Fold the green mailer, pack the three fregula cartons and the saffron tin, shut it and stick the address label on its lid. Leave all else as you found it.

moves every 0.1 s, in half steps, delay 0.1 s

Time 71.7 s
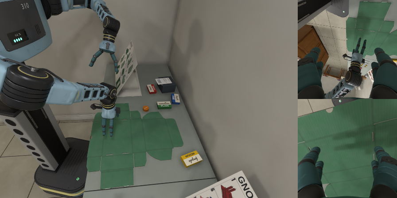C541 R462660379500600500509500600112t519434631i519566631m481566631r481434631e428563326 L448604430485584448596524511112t519566631i519434631m481434631r481566631e413541520

R489568499
R489572499
R492560500
R496544499
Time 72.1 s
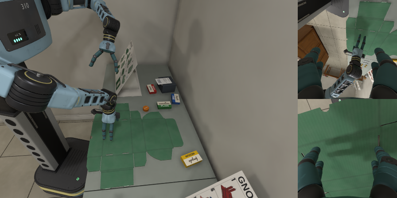C541 R461672379499600500509500600112t519434631i519566631m481566631r481434631e425570331 L448604430485584448596524511112t519566631i519434631m481434631r481566631e413541520

R498532499
R498528499
R498518499
R493514496 L503498495
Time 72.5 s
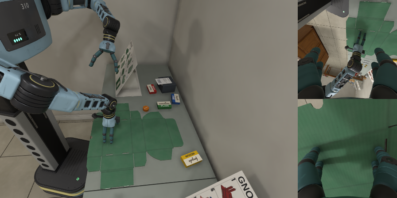C541 R461677379500600500509500600112t519433631i519566631m481566631r481433631e424573333 L448604430485584448596524511112t519566631i519434631m481434631r481566631e413540520

R476514487 L529494483
R455514478 L556486468
R439514470e498492459 L571482454e572490458
R432514465500502502500i500498501 L576478448502500500500
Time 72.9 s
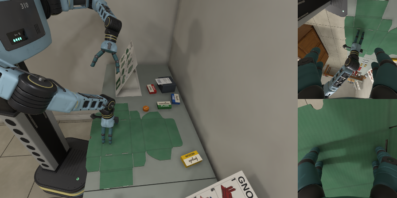C541 R457677378501600500509500600112t518433631i519568630m481568630r481434631e424572328 L454603427485584448596525511112t519566631i519434631m481434631r481566631e421540516

R427514464m500498501 L578476448
R427514464500504502500t501501500i500497501 L578476450
R427514464t501502501m500497502r500501501 L578478450
R432514467i500496502 L575480453
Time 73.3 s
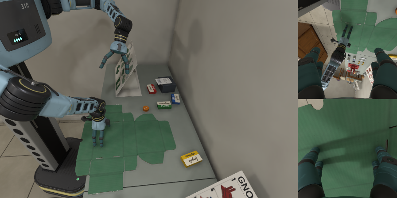C541 R446677373501600500510500600112t518434631i519568630m481568630r481434631e422570320 L467599419484584448596525511112t519566631i519434631m481434631r481566631e433539506

R449514476 L552486467
Ri500495502m500496501
R481514490500502502500i500495502m500495501 L504496493
Ri500494502
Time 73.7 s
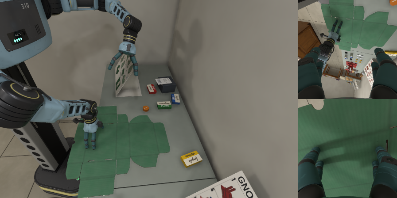C541 R440677370501600500510500599112t518434631i519568630m481568631r481434631e421569317 L476597413484584448596525511112t519566631i519434631m481434631r481566631e437539501

R488514493
Rm500495502r500501500
Ri500494503
R490512492501500494500
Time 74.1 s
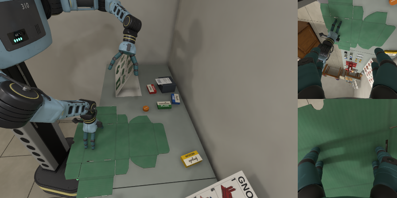C541 R440677370501600500511500599112t518434631i519568630m481567630r481434631e421569317 L476597414485584448596524511112t519566631i519434631m481434631r481566631e437539501

R488512493502500483500i500493503m500494502r500501500
R485512491504500468500e468528469
R484512492507500455500i500492503e451544459
R484514492508502442500t501502501m500495502
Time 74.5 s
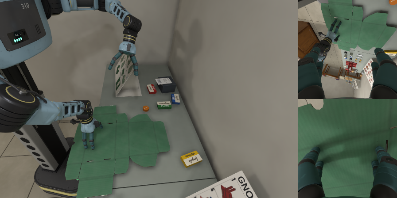C541 R439676369517599501510497599112t518434631i519568631m481566631r481434631e417572312 L476597414485584448596524511112t519566631i519434631m481434631r481566631e437539501

R484516492508502434500i500491503
R484516494509500430500
R486518495511500427500i500490503
R491518496511500427500
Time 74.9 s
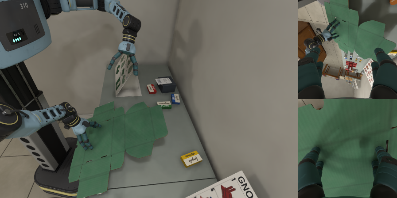C541 R437677369554584506507489599112t518434631i519568630m481566631r481434631e406582307 L475597413485584448596524511112t519566631i519434631m481434631r481566631e437539501

R495518495511500427500i500490503e422570519
R497518495509500428500e430568534
R499518496508500430500
R501514498508500434500t502503501m500496502r500501501
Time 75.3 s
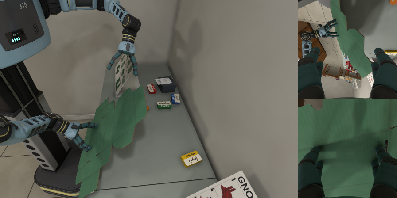C541 R435678369584554509501481598112t519433631i519567630m481565631r481433631e394593311 L475597413485584448596524511112t519566631i519434631m481434631r481566631e438539501

R506512499508500440500i500490504e446552565
R506510501506500451500e453542561
R508508500505500464500e464530554
R510504500503500479500m500498501r500502501
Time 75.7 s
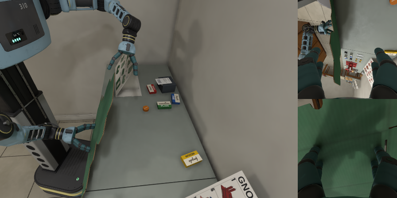C541 R434679369596525512494478597112t519433631i519566631m481564632r481433631e386601321 L475597413485584448596524511112t519566631i519434631m481434631r481566631e438539501

Rt501504501
Rt500504501r500503501
Rm500499500
Rt500505502
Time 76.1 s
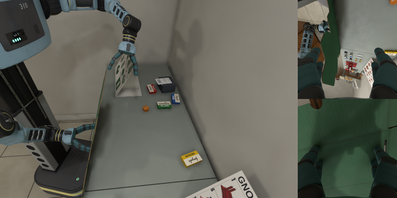C541 R434679368597521512493478597112t519433630i519565631m481564632r481433631e385602323 L476597413485584448596524511112t519566631i519434631m481434631r481566631e438539501

Rm500499500r500503501 L500506498
Rm500500499r500504501 L495538481500500502500
Ri500492502m500501500 L488576462e525522467
Rt500505502 L485606446501500504500e530534455
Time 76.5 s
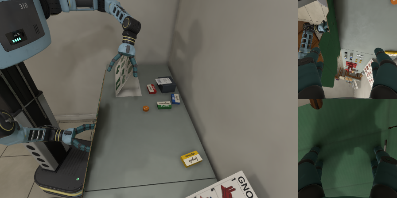C541 R434679368597522512493478597112t519433631i519565631m481565631r481433631e385602323 L474602410484584448596525511112t519566631i519434631m481434631r481566631e439541499

L483616440499500504500e531542449
Rt500505502r500504502 L480618437e529548443
Ri500493503 L478620437499498502500
Rt500505502 L478620437500498502500
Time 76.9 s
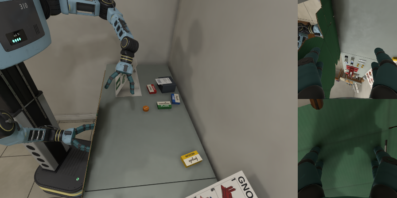C541 R434679368597522512493478597112t519434631i519565631m481566632r481434631e385602323 L471623399482584448595528511112t519566631i519434631m481434631r481566631e445549489

L476620438500498502500
Rm500500499 L475618438e509566428
L471612439e503562429
R513498501498500509500i500493502m500500499 L476574454501500487500e506528449
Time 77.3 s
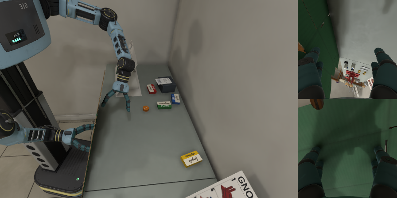C541 R434679368597522512493478597112t519434631i519565631m481566631r481434631e384601323 L467643388480583448595530511112t519566631i519434631m481434631r481566631e447561476

R515498501497502521500 L486532475502500475500e509490479
R517496502495502536500t500504502i500494502 L508506492502500473500
R517494502494500551500m500500501 L527506502501500479500
R521492501492500562500t500502501 L545520506
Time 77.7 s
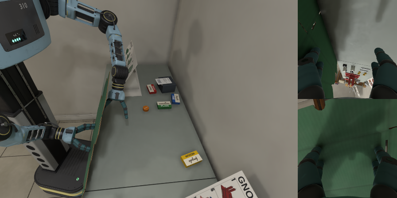C541 R434679368591540510498480598112t519437632i519566631m481567630r481435631e388597315 L467648385491586449598516511112t519566631i519434631m481436632r481566631e448560473

R523492503492500568500e546448443 L555534507501500494500
R526494504491502572500t500499500m500497502e554448460 L558544508m500496498
R526496504490502575500t500498499r500501500e562448476 L553550507501500496500m500495498
R526498506490502577500t500497498m500495502e568450492 L547558507501498496500
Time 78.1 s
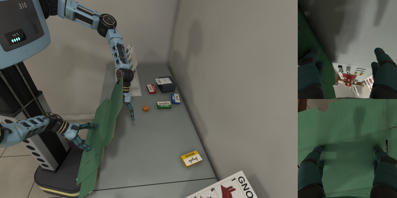C541 R435678368567574509504485599110t519437633i519563632m481570630r481436632e395588305 L476654386493586450598514511112t519566631i519434631m481436632r481566631e447565469

R528502505488502577500i500498501m500494503r500499500e574452509 L543564506m500495498
R528504505487502573500t500498499i500499500m500493503e576456525 L534564506501498496500
R526508504488502569500i500501499m500492503 L526562504501500494500
R523510503489504563500i500502499m500492503 L515556502500500492500m500495498
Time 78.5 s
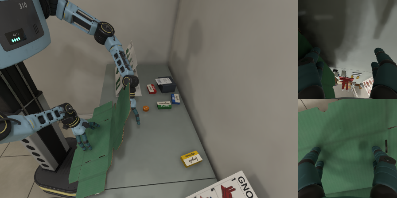C541 R436677369530595505508492599111t519434631i519561633m481568630r481434631e407580306 L483664387495586450599512512112t519566631i519434631m481436632r481566631e444573461

R521512501489504554500i500503499 L508550500500500492500
R518514500492502543500i500504499m500492503r500501500 L502538500m500493497
R516518500493502531500i500505498 L500526498502500493500m500492496
R525518500494500518500i500505498m500492503 L505514503502498493500m500491496
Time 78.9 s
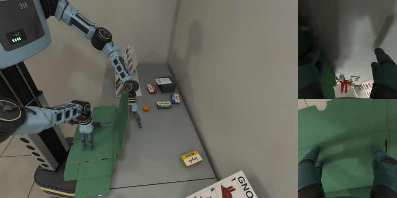C541 R438677369504600502510498600112t519434631i519562632m481567631r481433630e413577311 L484671388498587450599509512112t519566631i519435631m481438633r481566631e441578457

R537518501496498507500i500506498 L514504507500494492500m500489496
R549518500497492503500 L516496517502488491500m500489496
R553518497496484501500i500504499m500492503r500504502 L514492523503482487500m500489495
R546518495496480501500r500505503 L502490526504478483500e529450544
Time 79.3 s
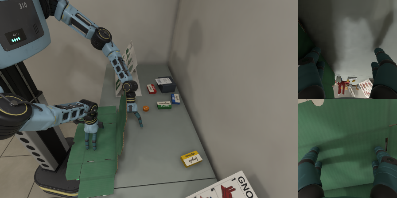C541 R443677370500600501504499600112t520432630i519567631m481566631r481431629e415576315 L487671390508587452598501518112t519566631i519435632m481438633r481566631e442576460

R537516491498478500500r500506503 L488488528505476480500m500487494e535436535
R526516489498480499500t498503501m500492503 L473486523505482480500i500498499m500487494
R516516490500484498500r500507503 L464486513505488480500m500487494
R508516490500490498500t498503501m500492504 L468486504505492478500i500496499m500486494e488508542
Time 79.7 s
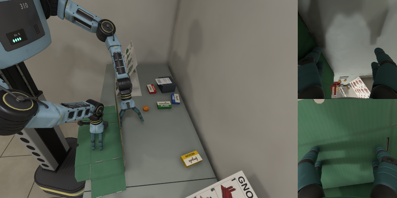C541 R448677369499600500492500600112t520434631i519569630m481567630r481432631e417576316 L485669395525587457595488530112t519566631i519438632m481437632r481566631e446568466

Rt497502501i500499500m500491504r500507502 L481488498i500494498e487514530
Ri500498501m500490504 Li500492497m500486493e493508514
Ri500497501r500506502 Li500491496m500485493
Rm500489504 L495500495i500490496
